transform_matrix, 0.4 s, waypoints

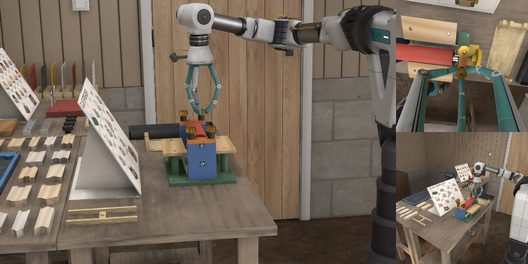R 480 -408 161, 0 0 -100, -41 -91 0, 23, tips 0 -19 199, 15 9 199, -16 8 199. Base. Camera 756 1594 588, -13 -96 -24, -99 14 -2
matrix: 0.911 -0.413 -0.003 0.480 -0.413 -0.911 0.004 -0.408 -0.004 -0.002 -1.000 0.161; gripper: 0.023; thumb: 0.000 -0.019 0.199; index: 0.015 0.009 0.199; middle: -0.016 0.008 0.199
base: 0.000 0.000 0.000

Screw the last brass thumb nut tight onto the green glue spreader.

matrix: -0.035 -0.999 -0.006 0.480 -0.999 0.035 0.004 -0.409 -0.004 0.006 -1.000 0.162; gripper: 0.008; thumb: 0.000 -0.009 0.196; index: 0.002 0.003 0.194; middle: -0.003 0.000 0.194
